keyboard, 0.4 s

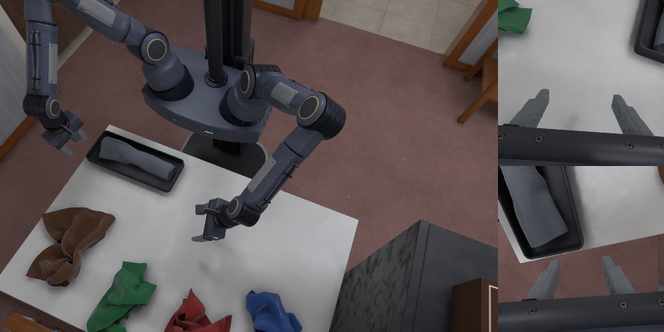R -522 1022 611, 2 100 6, -51 6 -86, 56. L -105 1055 357, -59 80 11, 12 -4 99, 85. Base. Camera 1940, 4 88 47, 100 -5 0

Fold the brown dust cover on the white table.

R> a19 r2 s38 k1 e8 j1 x3 L> a59 r17 w15 q13 l8 x18
